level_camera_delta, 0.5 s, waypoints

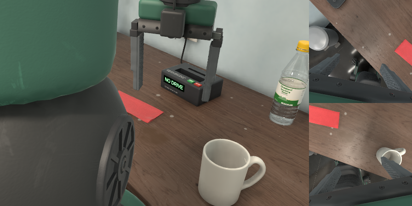R 38 218 425, 0 100 0, 97 1 -26, 110. L -296 249 698, 0 100 0, 97 0 -26, 110. Base. Camera 405, 2 51 86, 100 -4 0

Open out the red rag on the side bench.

R496499503 L496502503 B564592374
